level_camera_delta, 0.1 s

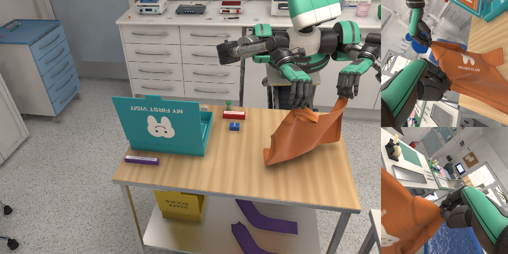R 324 608 874, -7 91 -42, 49 -34 -80, 0, tips 18 52 119, 22 60 126, 4 54 124, -12 50 122, -27 53 110. L 531 650 978, -7 91 -41, 89 25 38, 0, tips 20 -54 118, 21 -65 127, 5 -51 122, -12 -52 122, -28 -54 109. Base. Camera 1739, -4 62 79, 100 6 0

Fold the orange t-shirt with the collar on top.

R484477500492511496500t503525483i497472487m501491495r500500500l500500500 L493478473489509496500t501477484i498531487m500504498r500500500 B500500500
